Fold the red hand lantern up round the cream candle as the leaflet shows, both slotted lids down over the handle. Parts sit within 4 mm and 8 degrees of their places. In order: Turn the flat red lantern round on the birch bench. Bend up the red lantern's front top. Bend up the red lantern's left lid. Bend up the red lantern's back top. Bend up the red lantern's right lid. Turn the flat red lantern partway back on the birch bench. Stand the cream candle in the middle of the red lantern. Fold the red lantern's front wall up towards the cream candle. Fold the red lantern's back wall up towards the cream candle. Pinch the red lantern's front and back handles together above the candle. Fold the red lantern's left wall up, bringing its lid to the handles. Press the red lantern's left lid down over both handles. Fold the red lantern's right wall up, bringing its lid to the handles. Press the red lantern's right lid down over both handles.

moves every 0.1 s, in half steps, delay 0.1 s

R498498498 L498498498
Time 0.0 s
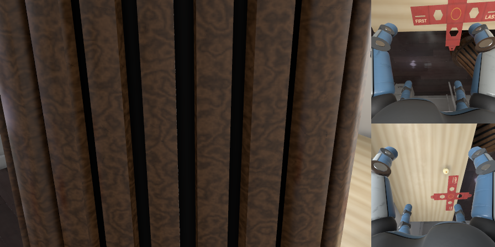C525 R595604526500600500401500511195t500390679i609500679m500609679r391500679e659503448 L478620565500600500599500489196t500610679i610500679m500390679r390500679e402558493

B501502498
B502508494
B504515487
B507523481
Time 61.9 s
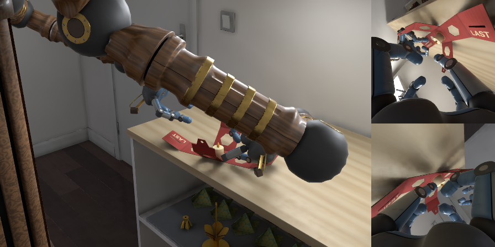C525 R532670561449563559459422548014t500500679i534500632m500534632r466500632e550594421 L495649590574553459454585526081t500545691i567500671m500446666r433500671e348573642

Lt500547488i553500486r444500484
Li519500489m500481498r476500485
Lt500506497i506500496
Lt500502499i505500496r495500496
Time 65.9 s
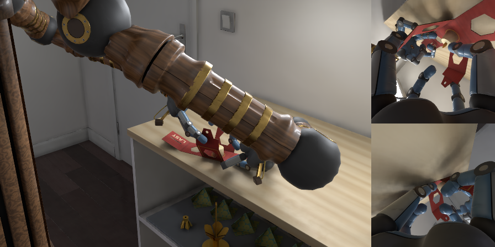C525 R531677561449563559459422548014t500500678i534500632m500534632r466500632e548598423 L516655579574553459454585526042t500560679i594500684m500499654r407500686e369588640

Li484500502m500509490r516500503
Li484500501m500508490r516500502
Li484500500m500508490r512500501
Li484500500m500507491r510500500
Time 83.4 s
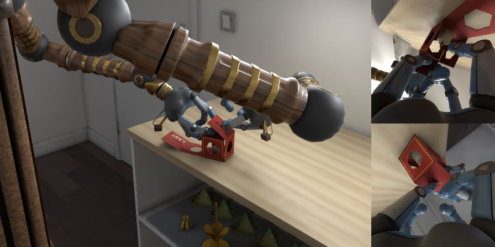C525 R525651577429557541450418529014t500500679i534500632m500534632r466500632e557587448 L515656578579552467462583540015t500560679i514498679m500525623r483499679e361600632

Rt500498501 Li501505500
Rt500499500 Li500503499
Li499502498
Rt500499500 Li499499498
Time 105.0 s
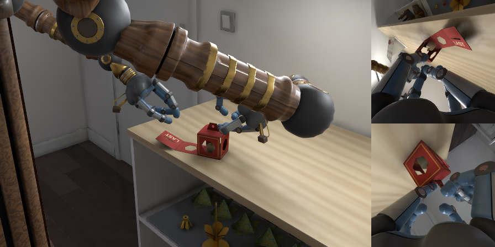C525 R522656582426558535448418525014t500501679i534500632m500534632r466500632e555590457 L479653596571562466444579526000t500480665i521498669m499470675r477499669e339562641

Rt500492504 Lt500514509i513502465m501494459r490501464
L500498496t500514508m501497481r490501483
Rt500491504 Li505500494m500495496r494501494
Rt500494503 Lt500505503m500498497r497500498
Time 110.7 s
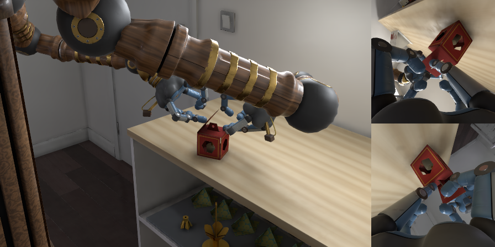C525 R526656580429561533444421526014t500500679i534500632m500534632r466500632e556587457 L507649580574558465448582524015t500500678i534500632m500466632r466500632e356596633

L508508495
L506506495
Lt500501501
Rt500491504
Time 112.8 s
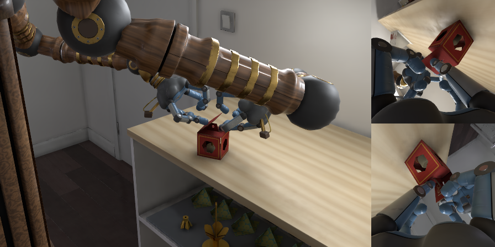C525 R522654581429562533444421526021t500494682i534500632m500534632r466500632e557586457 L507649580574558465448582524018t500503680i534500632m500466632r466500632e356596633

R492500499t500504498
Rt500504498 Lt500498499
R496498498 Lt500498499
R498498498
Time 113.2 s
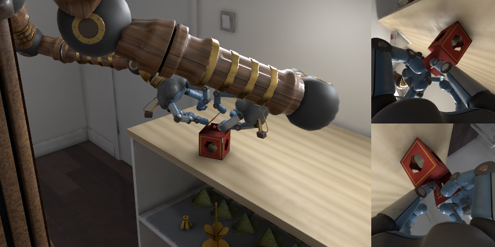C525 R521655582429562533444421526016t500499680i534500632m500534632r466500632e557586457 L508649579574558465448582524016t500501679i534500632m500466632r466500632e356596633

hold
hold
hold
R502498496
R504498496500496500500
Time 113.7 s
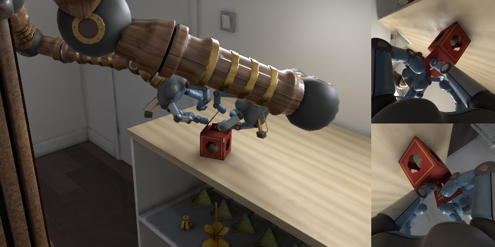C525 R520655582429562533444421526015t500499679i534500632m500534632r466500632e557586457 L508649579574558465448582524015t500500679i534500632m500466632r466500632e356596633

R507500493
R507500493500496498500
R506500495500496498500
R502502498
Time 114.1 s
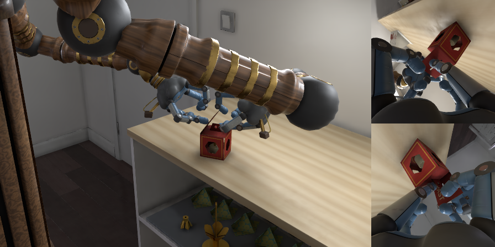C525 R522655581428562531443422524015t500499679i534500632m500534632r466500632e557586458 L508649579574558465448582524015t500500678i534500632m500466632r466500632e356596633

R498504496
R498504496
R500504498
R498504498502500500500 L500500496
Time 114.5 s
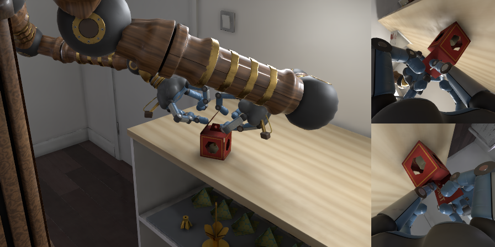C525 R522656580428562531443422524015t500499679i534500632m500534632r466500632e556586459 L508649579574558465448582524015t500500678i534500632m500466632r466500632e356596633

R498502498506500497500 L502500496500498500500
R498500496510500495500 L506498495500496500500
R497498494514500495500 L505498493500496500500
R497498494516500495500e496510478 L505498491500496500500
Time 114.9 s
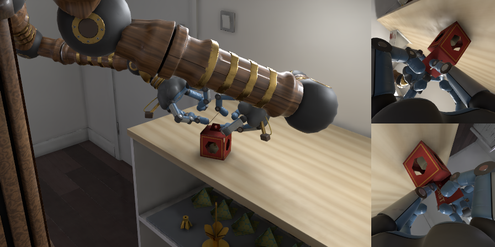C525 R522656580429562534441422520013t500501678i534500632m500534632r466500632e556588455 L509649579575557466447582523015t500500678i534500632m500466632r466500632e356599632

R498500496514500495500 L503498494
R500500496t500498501 L504498496500498500500
R500500498502500500500
R498500498
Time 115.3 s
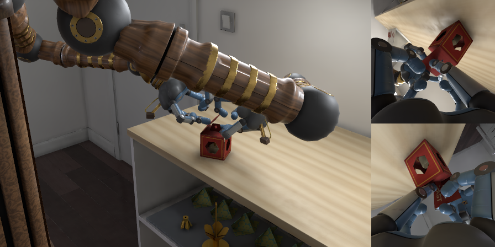C525 R522656580431561538439422514013t500501678i534500632m500534632r466500632e555589452 L509649578575557468447582522015t500500678i534500632m500466632r466500632e357601630

R498500498t500497501
hold
hold
hold
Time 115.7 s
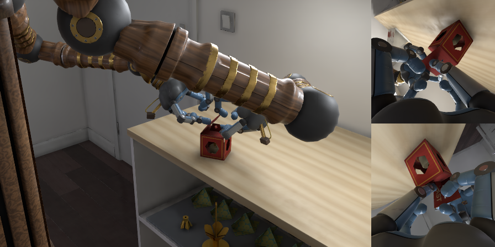C525 R522656580431561538439422514013t500501678i534500632m500534632r466500632e555589452 L510649578575558468447582522015t500500678i534500632m500466632r466500632e357601630

R498502498502500498500
R498502496506500497500
R498500496512500495500t500497502
R498500496514500495500
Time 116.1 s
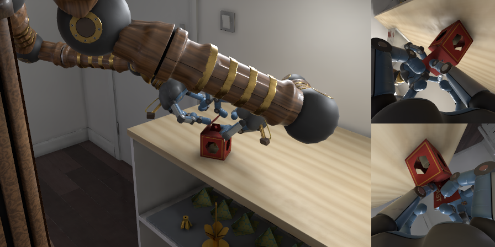C525 R522657580432561541437423510013t500502677i534500632m500534632r466500632e555591450 L510649578575557468447582522015t500500678i534500632m500466632r466500632e357601630

R498500496512500497500
R498500496t500495503
Rt500495503
hold
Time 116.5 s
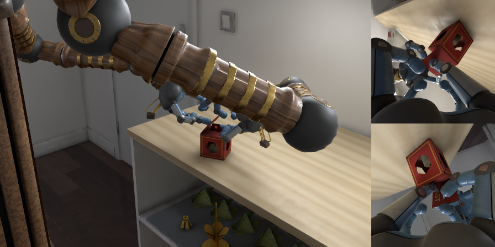C525 R522656580433560544436424506013t500501678i534500632m500534632r466500632e554593447 L510649578575558468447582522015t500500678i534500632m500466632r466500632e357601630

Rt500494503
R498502498502500498500
R498502496508500495500
R497502494514500495500t500493504
R497502494516500495500e492516481
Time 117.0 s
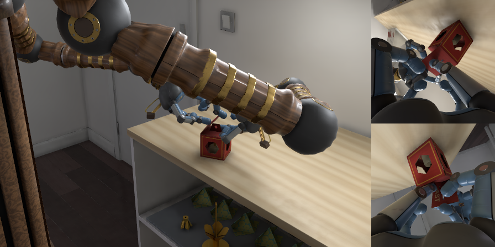C525 R522656580435559547434425502013t500502678i534500632m500534632r466500632e553595444 L510649578575557468447582522015t500500678i534500632m500466632r466500632e357601630

R497502494514500495500t500492504
R498504496510500495500
Rt500492504
hold
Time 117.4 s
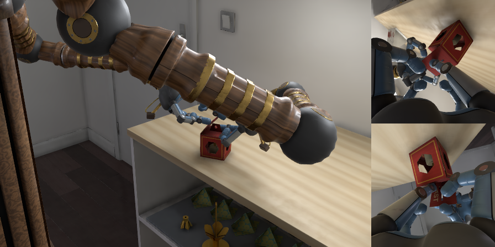C525 R522656579436557552432427497013t500501678i534500632m500534632r466500632e552596441 L510649578575558468447582522015t500500678i534500632m500466632r466500632e357601630

Rt500491504
Rt500491504 L500500498
L500502496497498494500
L501504494497498488500
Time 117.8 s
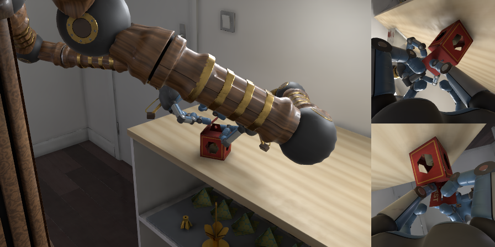C525 R522656579436557552432427497013t500501678i534500632m500534632r466500632e552596441 L510649578576556468448583521015t500500678i534500632m500466632r466500632e356602629

Rt500490505 L503506494497498488500
L504506496495498492500
Rt500490505 L504506496t500501501
R498504498 L504506496500500498500
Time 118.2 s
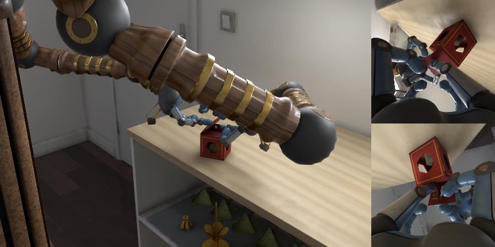C525 R522656579436557552432427497014t500501678i534500632m500534632r466500632e552596441 L510650578580551467453586518013t500497677i534500632m500466632r466500632e354605627

Rt500490505
Lt500505503
Lt500506504
Lt500507504
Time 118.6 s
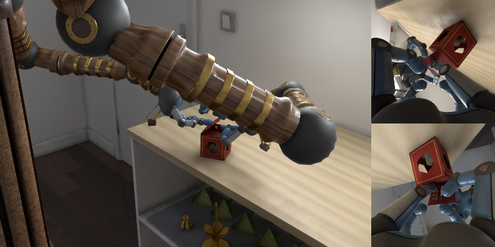C525 R522656579436557552432427497014t500501678i534500632m500534632r466500632e552596441 L510650577580550467454587519011t500496677i534500632m500466632r466500632e354605626

Rt500489505 Lt500505503
L504504498t500512506
Lt500511505
Rt500491505 Lt500513506
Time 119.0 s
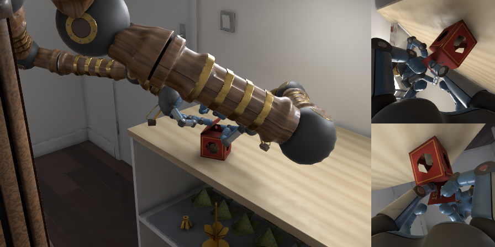C525 R522656579436557552432427497014t500500678i534500632m500534632r466500632e552596441 L511650577580550467454587519013t500498678i534500632m500466632r466500632e354605626

L502506498t500507503
Rt500491505 Lt500508504
Rt500490505
Lt500510505
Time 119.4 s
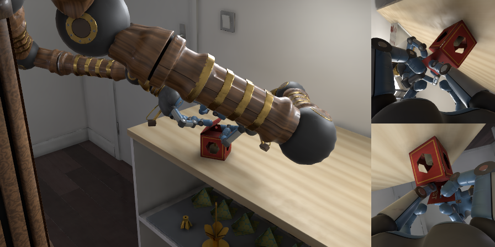C525 R522656579436557552432427497014t500500679i534500632m500534632r466500632e552596441 L511651577580550467454587519013t500498677i534500632m500466632r466500632e354606626

hold
Rt500489505 L502506498t500510505
Lt500511505
Lt500511506
Lt500511506
hold
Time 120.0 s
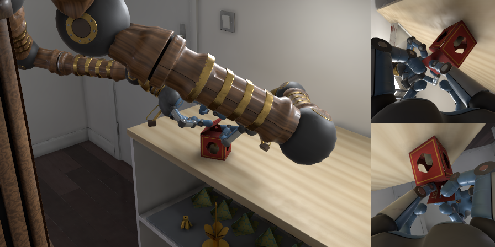C525 R522656579436557552432427497014t500500678i534500632m500534632r466500632e552596441 L511651577580549467454587519013t500498677i534500632m500466632r466500632e354606626

Lt500512506
Lt500513506
L502506498
L502508498t500513507
Lt500509505
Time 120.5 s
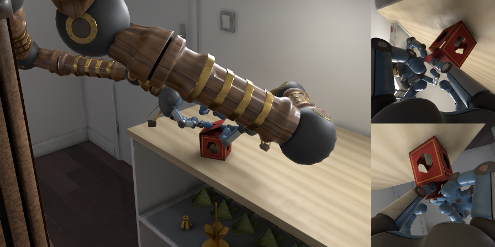C525 R522656579436557552432427497014t500500678i534500632m500534632r466500632e552596441 L511652577580550467454587519021t500506682i534500632m500466632r466500632e354606626

Lt500505502
Lt500503501
hold
R498504498498500500500
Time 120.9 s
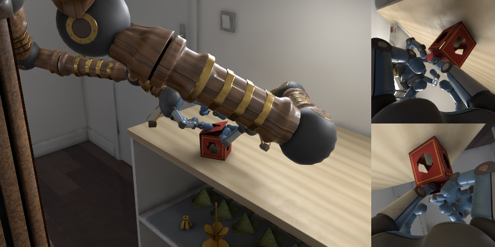C525 R522656579436557552432427497014t500500678i534500632m500534632r466500632e552596441 L511652577580550467454587519021t500506681i534500632m500466632r466500632e354606626

R498502500492500503500 Lt500502501
R498502500488500505500 Lt500501501
R498500502488500505500
R498498502488500503500t500490505 Lt500498499
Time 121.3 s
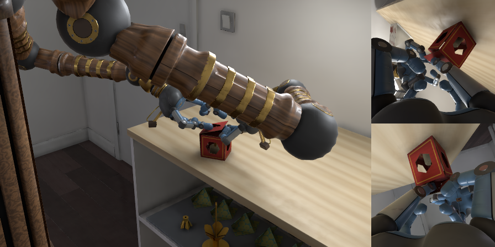C525 R522656579435559548434425502016t500499679i534500632m500534632r466500632e553594444 L511652577580550467454587519019t500504681i534500632m500466632r466500632e354606626

R498498502488500503500 L500498498t500500499
R500498502490500503500t500492504 Lt500499500
Rt500493503 Lt500497499
Rt500494503 Lt500496498
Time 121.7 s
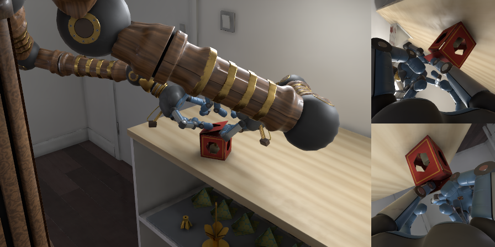C525 R522655580433560544436424507018t500497680i534500632m500534632r466500632e554592447 L511652577580550467453587519018t500503681i534500632m500466632r466500632e354606626

Rt500495503
Rt500496502
Rt500494503
hold
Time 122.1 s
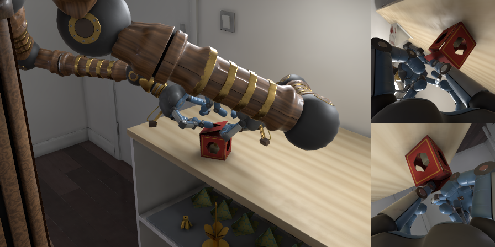C525 R522655580433560544436424507017t500497681i534500632m500534632r466500632e554592447 L511652577580550467453587519015t500500679i534500632m500466632r466500632e354606626

Rt500495502
Rt500497501 L498500500
hold
Rt500498501
Rt500498501 L498498498
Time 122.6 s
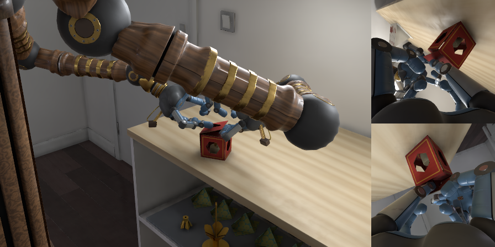C525 R522655580433560544436424507017t500498680i534500632m500534632r466500632e554592447 L511652577580550467454587519015t500500679i534500632m500466632r466500632e354606626

Rt500499501
L498500498
L500502498500498502500
R500500500t500497502 L500504498500496504500
R500500500498500500500t500497501 L500504498502496504500
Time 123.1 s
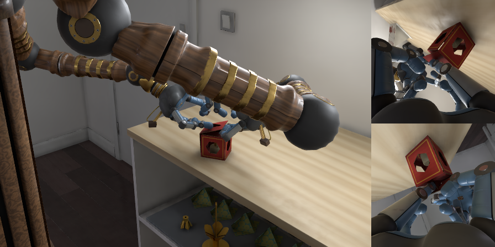C525 R522656580433560544436424507016t500498680i534500632m500534632r466500632e554592448 L511653578580551468452586518015t500500679i534500632m500466632r466500632e354607625

R504498500496498502500t500497501 L500504498502498504500
R508498499494498503500 L500502498
R512498499492498503500t500501500
R512498497490498503500
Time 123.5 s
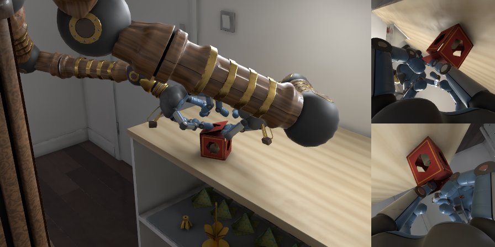C525 R524655580432561540437423510017t500498680i534500632m500534632r466500632e555590451 L511653578579553469450585518014t500499678i534500632m500466632r466500632e354608624

R516498495488498503500e507482528
R520496494488498505500e507480530
R522494494488498505500t500501499 Lt500501501
R526494494486498505500
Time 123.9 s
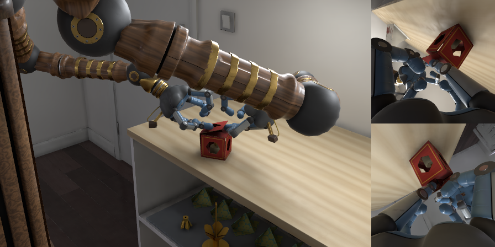C525 R528655579429562534440422516015t500499680i534500632m500534632r466500632e557587455 L511653578579553469450585518014t500499678i534500632m500466632r466500632e354609624

R524494494486498505500t500501499
R518496494488498503500 Lt500502501
R512496495
R504498498498498500500 Lt500503501
